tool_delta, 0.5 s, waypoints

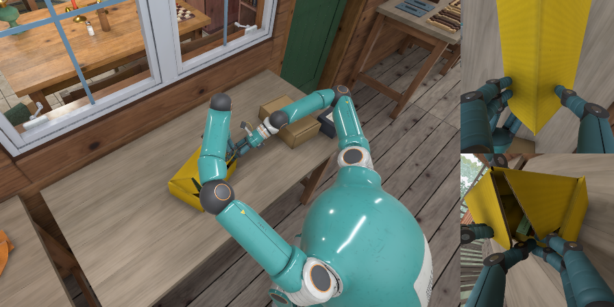R 43 904 695, -75 56 -36, 0 54 84, 0, tips 0 -10 143, 12 4 146, -12 -3 143. L -16 837 670, -5 100 2, -85 -5 52, 67, tips 0 37 146, 12 -48 146, -12 -48 146. Base. Camera 1006, 3 79 62, 100 -4 0

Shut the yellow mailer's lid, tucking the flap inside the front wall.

R494505505500499501500t500500500i500499500m500512504 L499502512481500500490t500495499i500505500m500505500 B500500500
